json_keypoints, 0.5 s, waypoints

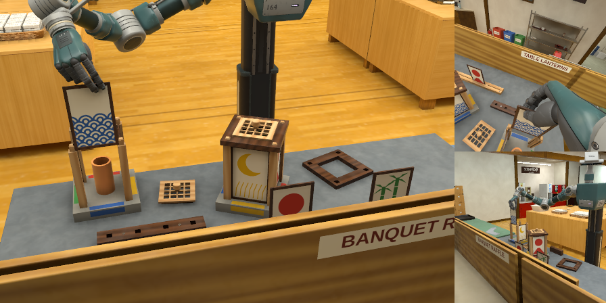R 453 -563 369, 6 38 -92, 100 -3 6, 0, tips 15 40 125, 24 54 126, 7 55 125, -10 42 56, -22 42 51. Base. Camera 1522 -503 800, -83 20 -51, 23 97 0
{"arm": {"points": [445.6, -608.1, 479.6, 443.1, -562.3, 368.3, 463.1, -562.8, 369.4], "thumb": [15.1, 39.6, 124.9], "index": [23.7, 54.2, 126.0], "middle": [6.6, 55.1, 125.5], "ring": [-10.3, 41.9, 56.2], "little": [-21.8, 41.5, 51.1]}, "base": [0.0, 0.0, 0.000]}

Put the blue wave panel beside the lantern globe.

{"arm": {"points": [444.1, -607.4, 371.7, 441.6, -562.3, 260.0, 461.5, -563.1, 261.1], "thumb": [16.2, 51.0, 121.0], "index": [22.7, 48.4, 123.2], "middle": [6.2, 50.4, 123.5], "ring": [-10.1, 41.7, 56.3], "little": [-21.4, 41.5, 51.0]}}
